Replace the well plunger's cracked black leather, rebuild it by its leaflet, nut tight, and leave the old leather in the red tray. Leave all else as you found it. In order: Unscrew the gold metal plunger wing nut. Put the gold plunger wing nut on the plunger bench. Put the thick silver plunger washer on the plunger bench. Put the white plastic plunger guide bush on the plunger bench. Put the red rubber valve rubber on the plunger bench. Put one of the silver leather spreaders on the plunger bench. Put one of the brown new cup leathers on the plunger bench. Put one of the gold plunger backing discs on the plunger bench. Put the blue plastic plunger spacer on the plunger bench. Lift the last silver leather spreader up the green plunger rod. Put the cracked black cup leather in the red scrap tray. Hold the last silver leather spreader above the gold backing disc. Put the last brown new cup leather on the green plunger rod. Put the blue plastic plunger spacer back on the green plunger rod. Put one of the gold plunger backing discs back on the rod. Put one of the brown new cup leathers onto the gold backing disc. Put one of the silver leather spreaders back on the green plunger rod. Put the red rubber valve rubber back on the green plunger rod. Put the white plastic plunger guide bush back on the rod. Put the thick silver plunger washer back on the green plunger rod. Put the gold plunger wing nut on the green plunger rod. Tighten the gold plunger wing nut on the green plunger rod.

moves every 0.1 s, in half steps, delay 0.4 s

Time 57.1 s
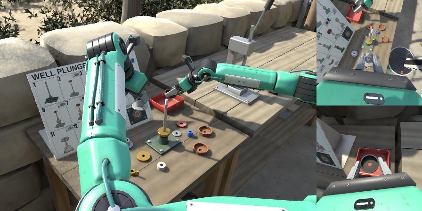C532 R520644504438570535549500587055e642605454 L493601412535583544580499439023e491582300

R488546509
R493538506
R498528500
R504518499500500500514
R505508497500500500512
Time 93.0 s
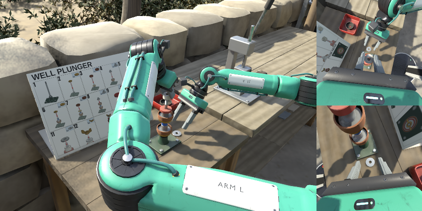C532 R527651454454583468442500582056e644608454 L514611439534583544580499440026e493585324

R503502497502502501467 L502528500
R504498499500500500500 L502522500
R502498500 L502518500500500500522
hold
hold
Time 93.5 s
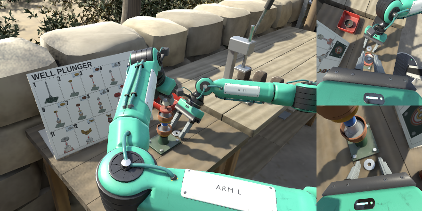C532 R525662453454583468443500582055e642613452 L514618439534583544580499439026e493588323

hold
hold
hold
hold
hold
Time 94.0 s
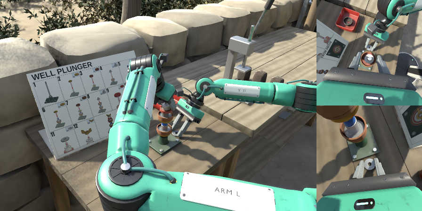C532 R525662453454583468443500582032e641613452 L513622439535583544580499439048e493590323

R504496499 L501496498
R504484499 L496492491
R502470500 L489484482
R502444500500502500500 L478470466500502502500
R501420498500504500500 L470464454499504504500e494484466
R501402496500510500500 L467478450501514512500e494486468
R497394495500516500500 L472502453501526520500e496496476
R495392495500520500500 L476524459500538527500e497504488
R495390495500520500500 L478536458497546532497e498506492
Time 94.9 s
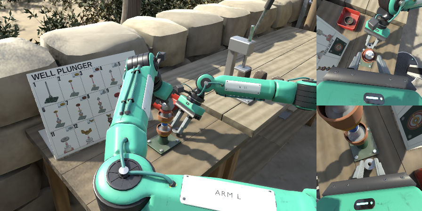C532 R525658453454583468443500582032e642610453 L511620437534583544580499439048e492589319

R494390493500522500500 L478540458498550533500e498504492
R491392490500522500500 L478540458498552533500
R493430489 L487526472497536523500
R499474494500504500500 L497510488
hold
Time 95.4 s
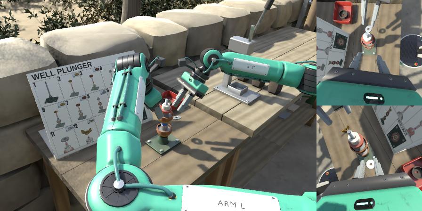C532 R523629452450583475456500590022e643595456 L502621424529589536559513420045e491587312

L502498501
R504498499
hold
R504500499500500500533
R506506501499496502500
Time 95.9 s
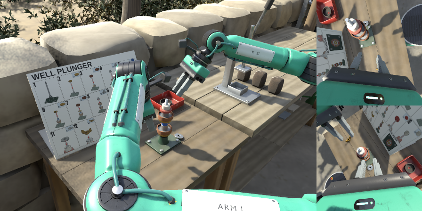C532 R521614450448583481465500594023e641587456 L499627418522593528534519408045e491588310

R510516500497490505500 L504496501502498500500
R516532498494480508500
R522548499489470513500 L504494499502496500500
R527562502486464518500
R529570499486462520500 L501502496499504502500
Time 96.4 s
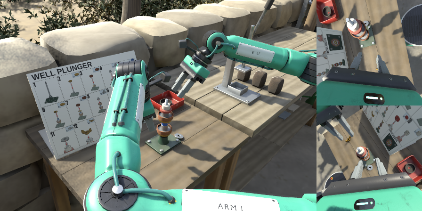C532 R522615450448583480464500593050e642587456 L499627418522593528535519408045e491588310

R528576497487464522500 L491518481497526513500
R522580497489472521500 L481534465495546524500
R511576493493482514500 L477542456492554527500
R502566491 L477542456492556527500
R500546492499498502500 L477540456490556525500
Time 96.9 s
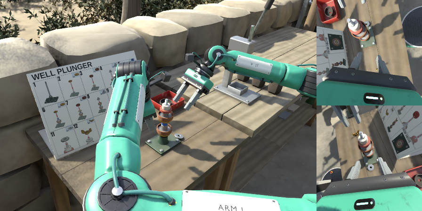C532 R526627450447575461443503582056e647603457 L499627418522593530537520409045e491588309

R501528496 L478540458489558523500e500498498
R501510498500500500500 L478540460486558520500e500498500
L478540460486554518500
R504498499 L481544465487544513500
L488546474490534511500
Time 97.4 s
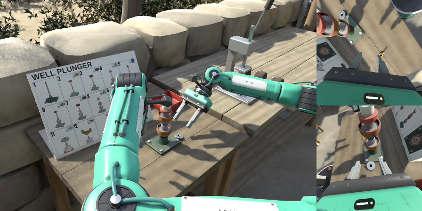C532 R529647449446565446429500570056e648617454 L492638407511598515485516402045e491590306

L495540487495520505500
L501530494
L501514498
hold
hold
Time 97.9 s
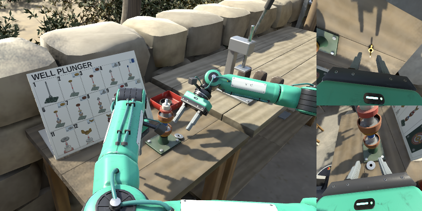C532 R529649449446565446429500570056e648618454 L487648399502600502445502416045e491591305

R502500500
R500510498
R497522495
R496536491
R495544489
R496540491
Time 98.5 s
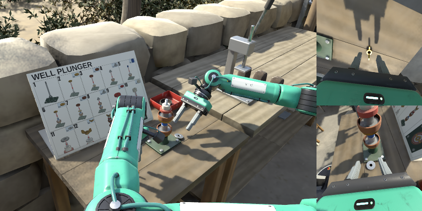C532 R529649449446565446429500570056e648618454 L486654397500600500440500420045e491593304

R499530496
R501516498
hold
hold
R504498499500500500467
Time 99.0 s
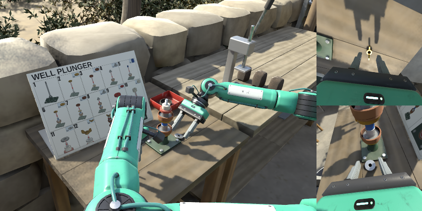C532 R527658447447565446429500570056e646622451 L486654397500600500441500420045e491593304

hold
hold
hold
R502494500
R502484500
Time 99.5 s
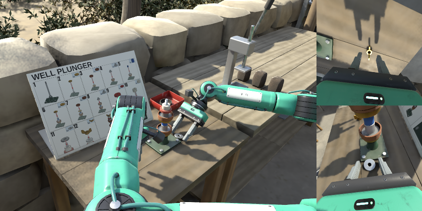C532 R527661447447565446429500570054e646623451 L486654397500600500441500420045e491593304

R502470500
R504446499502502500500
R502422500503506497500
R500404500506514490500
R498396499506522484500
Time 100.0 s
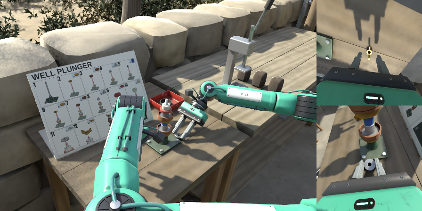C532 R527660447447565446429500570034e646623451 L486654397500600500441500420045e491593304

R496392499508528482500
R494394499510532483500
R494394499511534485500
R491396498509534487500
R481402490510532489500
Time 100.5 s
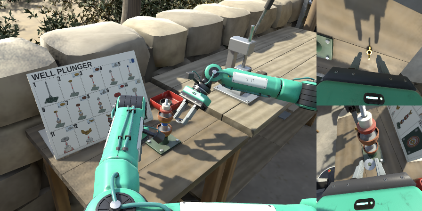C532 R526640447446570454436502577034e647611456 L486654397500600500441500420045e491593304

R473418480508526490500
R460446471505518495500
R455476468
R460502469502504500500
R469516474 L504498501
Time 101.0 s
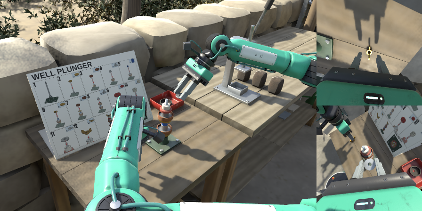C532 R523613446446581477463502593034e643588457 L486654397500600500441500420045e491593304

R484522483500500502500
R495522495
R502514500
hold
R503498497
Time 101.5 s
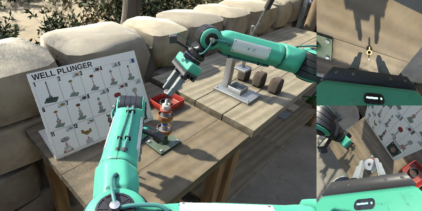C532 R512608439447583484471500596034e632581449 L486654397500600500441500420045e491593304

hold
hold
R504502501 L502506500
R504508501 L503514497
R504514499 L503526497
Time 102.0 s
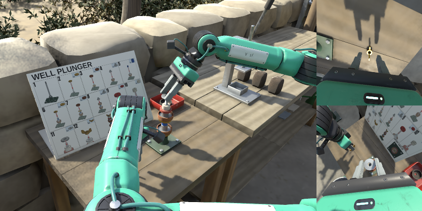C532 R511611438446583484471500596034e632583448 L487654398500600500441500420045e491593304

R504516499 L503532497
R504518499 L504530499
R504518499 L502520500500500502464
R504516499 L502508500
R504514499500500500522
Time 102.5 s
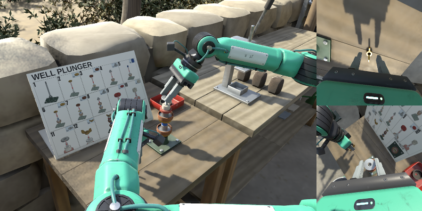C532 R511613438446583484471500596034e632584449 L487657397500600500441500420045e491594304

R504508499
hold
hold
hold
hold
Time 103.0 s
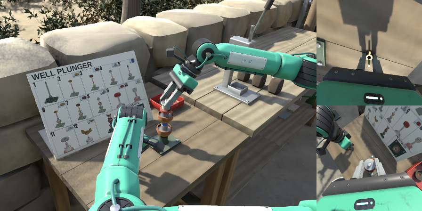C532 R511618438446583484471500596034e632587449 L487662397500600500441500420020e491596305

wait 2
L502496500
R513492501 L502486500
R526484506 L504470499
R546468514 L507444502
R564458518 L508422508e498468511
R582460524 L515406519
R593466529 L524400529
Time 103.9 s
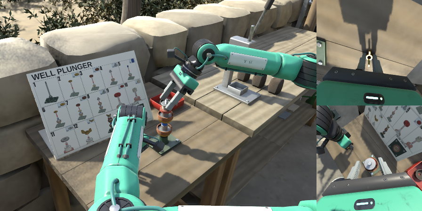C532 R512618439446583484471500596056e633587450 L487661397500600500441500420019e491595304

R600474531 L527402537
R602478531 L528402539
R593482529 L530402538
R582484525 L530402540e509460555
R560488517 L534408545500502500500e513458563
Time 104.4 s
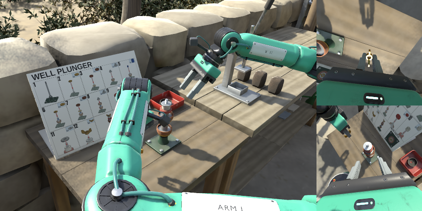C532 R529610444446583484471499596056e649584460 L489642401500600501441500420019e491588308

R539492509 L538416555e517462572
R519496504 L545434565e523468585
L551452576e529470588
L554472580500500500500
L554490578
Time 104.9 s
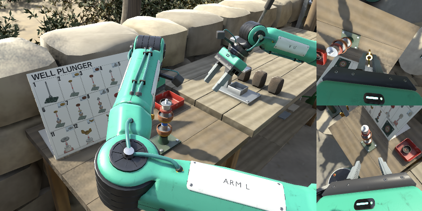C532 R551605451446583484471500596056e669584468 L497615414499600500440500420019e493579320

L543506560
L530518540
L515522519
L505522505
L502514500
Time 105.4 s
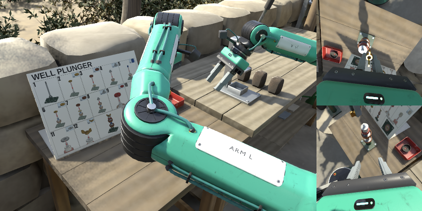C532 R553605452446583484471500596056e671584468 L510606434500600499440499420019e500572342

hold
hold
hold
L501502498
L499508496
